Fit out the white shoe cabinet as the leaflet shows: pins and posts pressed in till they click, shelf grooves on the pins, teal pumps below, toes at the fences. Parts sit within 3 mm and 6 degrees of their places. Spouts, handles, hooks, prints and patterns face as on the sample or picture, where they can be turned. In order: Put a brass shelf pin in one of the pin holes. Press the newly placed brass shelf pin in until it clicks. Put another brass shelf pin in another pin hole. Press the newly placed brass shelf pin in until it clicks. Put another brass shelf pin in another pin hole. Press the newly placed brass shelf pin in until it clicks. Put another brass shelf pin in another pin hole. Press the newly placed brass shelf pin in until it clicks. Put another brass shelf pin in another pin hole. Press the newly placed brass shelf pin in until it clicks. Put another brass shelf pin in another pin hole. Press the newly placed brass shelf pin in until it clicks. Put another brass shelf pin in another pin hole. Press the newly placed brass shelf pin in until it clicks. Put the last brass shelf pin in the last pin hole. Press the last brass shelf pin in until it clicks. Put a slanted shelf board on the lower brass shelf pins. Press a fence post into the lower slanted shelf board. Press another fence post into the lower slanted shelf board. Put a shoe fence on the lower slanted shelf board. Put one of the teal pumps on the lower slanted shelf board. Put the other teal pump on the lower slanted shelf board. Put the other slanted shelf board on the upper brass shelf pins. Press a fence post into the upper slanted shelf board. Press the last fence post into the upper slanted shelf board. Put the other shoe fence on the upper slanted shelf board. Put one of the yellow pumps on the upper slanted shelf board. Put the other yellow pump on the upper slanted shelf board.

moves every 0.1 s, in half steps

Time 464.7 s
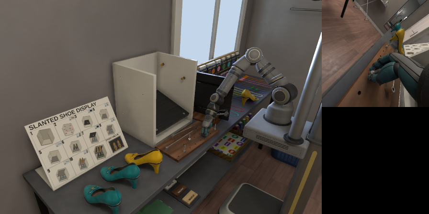C527 R570686528500600500434500425008t513528605i521550605m505548606e633579566

Rt501507498i499499499m500497498
Rt501511497i499498499m500496498
Rt501508498m500497499
Rt500507498
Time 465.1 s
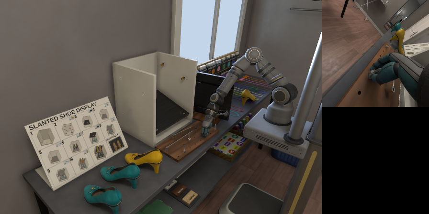C527 R570687528500600500434500425007t513530604i520551605m505548605e633579566

Rt500506498
Rm500496498
hold
hold
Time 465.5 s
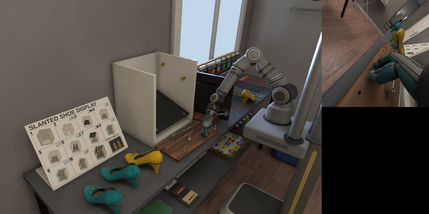C527 R570687528500600500434500425007t513530604i520551605m505548605e633579566

R500488500
R500478500
R500464502500502500500
R497454505500504500500
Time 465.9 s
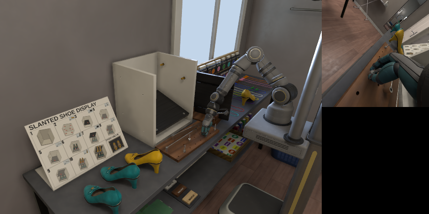C527 R570684527500600500434500425007t513530604i520551605m505548605e634577565

R486448518500514500500
R472448531500524502500
R458454547503536503500
R448458557503544505500
